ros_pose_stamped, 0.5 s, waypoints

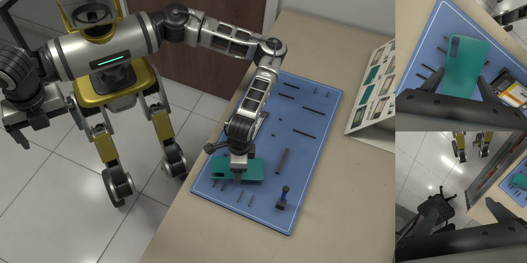R 359 -183 381, 0 0 -100, 0 100 0, 110. L 450 241 45, 0 0 -100, -89 46 0, 77. Base. Camera 910 -45 1059, -52 19 -83, 40 92 -4
right_pose: {position: {x: 0.3590, y: -0.1833, z: 0.3813}, orientation: {x: 0.000, y: 1.000, z: -0.001, w: 0.001}}
right_gripper: {position: 0.1100}
left_pose: {position: {x: 0.4502, y: 0.2413, z: 0.0451}, orientation: {x: -0.519, y: 0.855, z: -0.001, w: 0.002}}
left_gripper: {position: 0.0768}
base: {forward: 0.0000, left: 0.0000, turn_left: 0.000}

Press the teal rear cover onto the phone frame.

right_pose: {position: {x: 0.3589, y: -0.1833, z: 0.3813}, orientation: {x: 0.000, y: 1.000, z: -0.001, w: 0.001}}
left_pose: {position: {x: 0.3648, y: 0.3258, z: 0.0451}, orientation: {x: -0.800, y: 0.600, z: 0.000, w: -0.002}}
left_gripper: {position: 0.0742}
base: {forward: -0.0001, left: -0.0001, turn_left: 0.000}
